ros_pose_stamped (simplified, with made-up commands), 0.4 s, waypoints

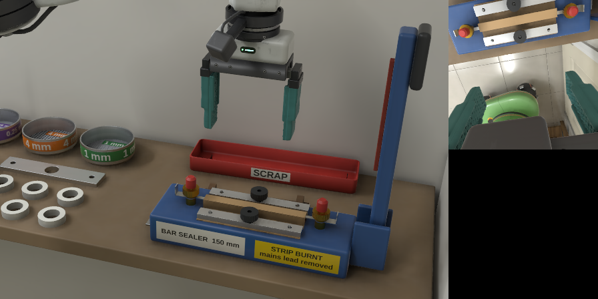R 696 -379 233, 0 0 -100, -18 -98 0, 94. Camera -92 -416 618, 88 8 -48, 10 -99 3
pose: {position: {x: 0.6962, y: -0.3787, z: 0.2327}, orientation: {x: 0.996, y: -0.089, z: 0.002, w: 0.001}}
gripper: {position: 0.0940}

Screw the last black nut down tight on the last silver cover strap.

finished: true
